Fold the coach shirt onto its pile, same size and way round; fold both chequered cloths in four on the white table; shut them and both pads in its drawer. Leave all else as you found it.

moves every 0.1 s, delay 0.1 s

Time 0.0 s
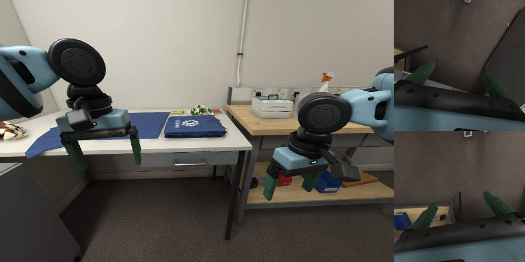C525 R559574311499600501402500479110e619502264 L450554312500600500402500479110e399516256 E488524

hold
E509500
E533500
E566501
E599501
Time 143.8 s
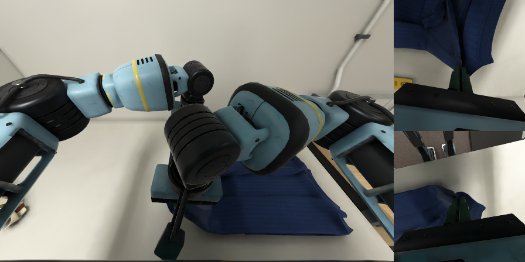C542 R490583276480598500402480500005e573542301 L490586333479598500402479500002e431535300 E500542

hold
hold
hold
hold
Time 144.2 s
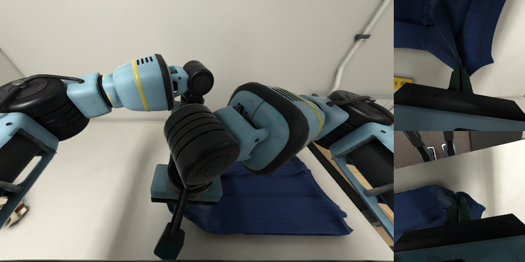C542 R490583276480598500402480500005e572542301 L490586333479598500402479500002e431535300 E500542

hold
hold
hold
hold
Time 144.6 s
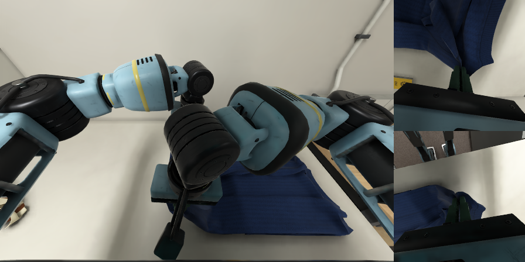C542 R490583276480598500402480500005e572542301 L490586333479598500402479500002e431535300 E500542

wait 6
B500498500
B500493500
B500487500
B500481500
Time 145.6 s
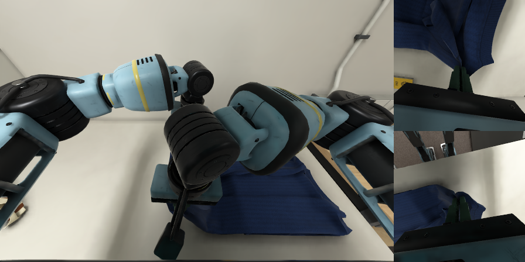C542 R490583276480598500402480500005e573542301 L490586333480598500402480500002e431535300 E500542

B500477500
B500473500
B500469500
B500466500
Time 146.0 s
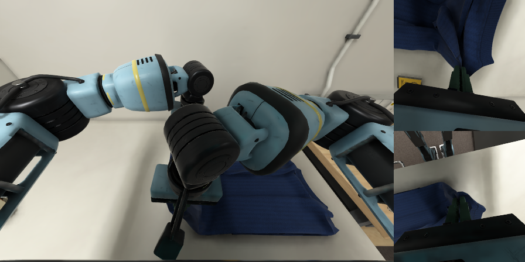C542 R490583276480598500402480500005e571542301 L490586333480598500402480500002e429535300 E500542

B500464500
B500464499
B500464499
B500463500
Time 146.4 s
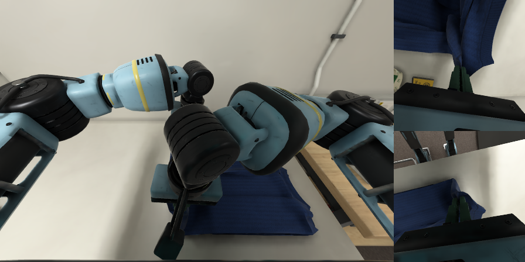C542 R490583276480598500402480500005e570542301 L490586333479598500402479500002e428535300 E500542

B500464500
B500466500
B500470500
B500473500
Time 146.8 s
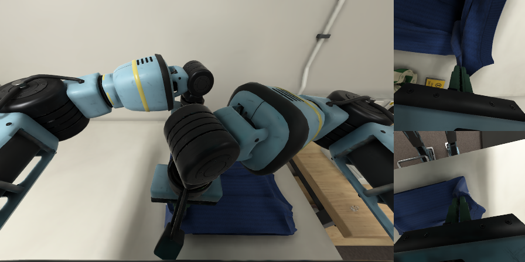C542 R490583276480598500402480500005e570542301 L490586333479598500402479500002e429535300 E500542

B500478500
B500482500
B500487500
B500492500
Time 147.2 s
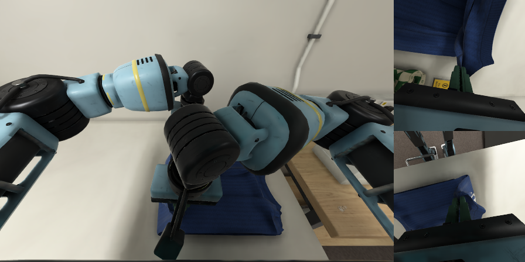C542 R490583276480598500402480500005e572542301 L490586333479598500402479500002e430535300 E500542

hold
hold
B500499500
B500497500
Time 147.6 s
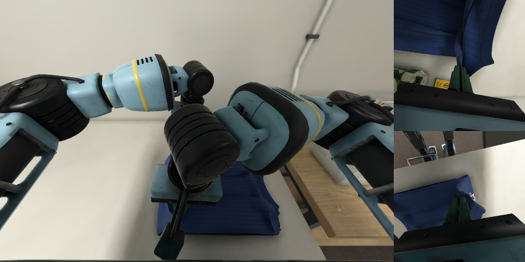C542 R490583276480598500402480500005e573542301 L490586333480598500402480500002e431535300 E500542

B500496500
B500495500
B500495500
B500494500
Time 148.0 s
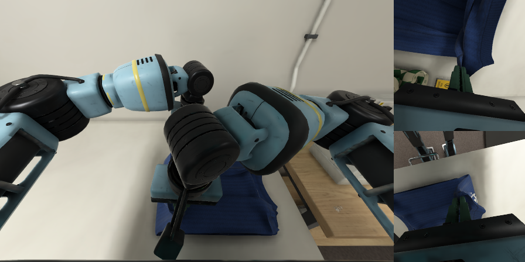C542 R490583276480598500402480500005e572542301 L490586333479598500402479500002e430535300 E500542

B500493500
B500492500
B500492500
B500492500
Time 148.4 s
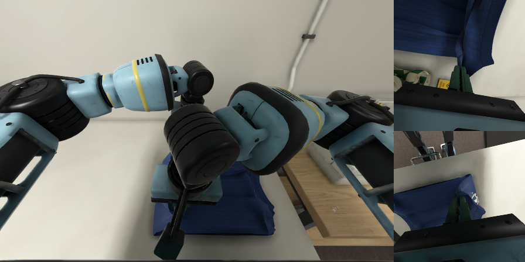C542 R490583276480598500402480500005e572542301 L490586333479598500402479500002e430535300 E500542

B500491500
B500490500
B500489500
B500489499
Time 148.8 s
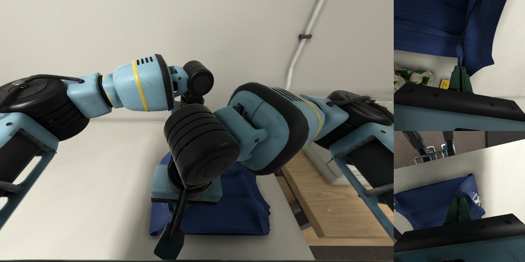C542 R490583276480598500402480500005e572542301 L490586333479598500402479500002e430535300 E500542

B500490499
B500490500
B500489501
B500489500
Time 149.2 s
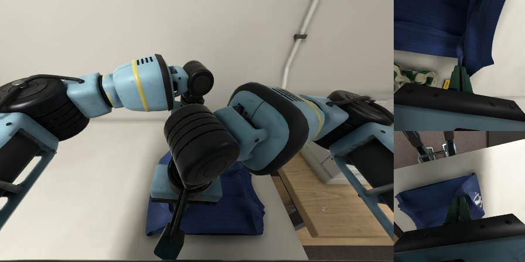C542 R490583276480598500402480500005e572542301 L490586333479598500402479500002e430535300 E500542

B500489500
B500489500
B500490500
B500490500
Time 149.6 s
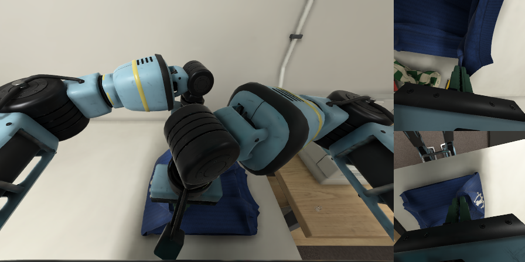C542 R490583276480598500402480500005e572542301 L490586333479598500402479500002e431535300 E500542

B500491500
B500491500
B500492500
B500492500
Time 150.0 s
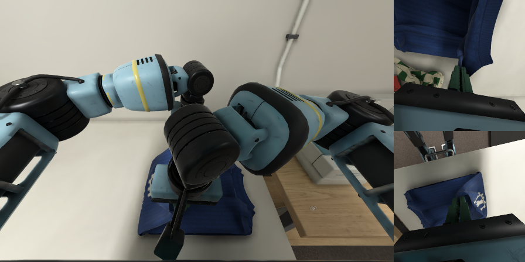C542 R490583276480598500402480500005e572542301 L490586333479598500402479500002e430535300 E500542

B500493500
B500493500
B500494500
B500495500
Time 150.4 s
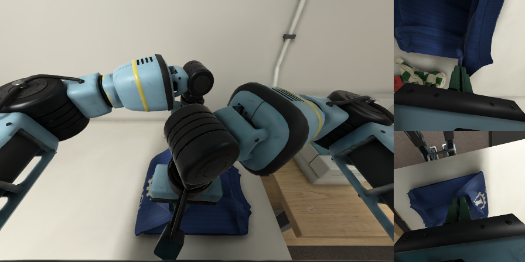C542 R490583276480598500402480500005e572542301 L490586333479598500402479500002e431535300 E500542

B500497500
B500498500
B500498500
hold
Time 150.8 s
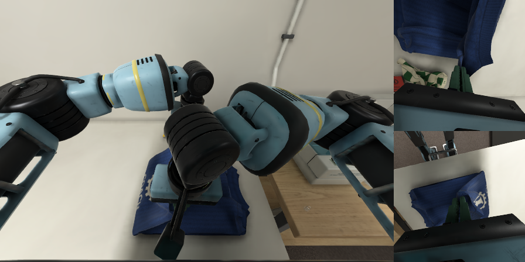C542 R490583276480598500402480500005e572542301 L490586333479598500402479500002e431535300 E500542

hold
hold
hold
hold
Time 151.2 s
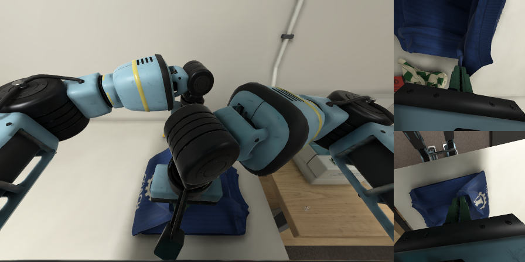C542 R490583276480598500402480500005e573542301 L490586333479598500402479500002e431535300 E500542

hold
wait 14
L499500500 B500500499
R499500500 L497500500 B500500497
R498500500500499500500 L496500500500499500500 B499500496
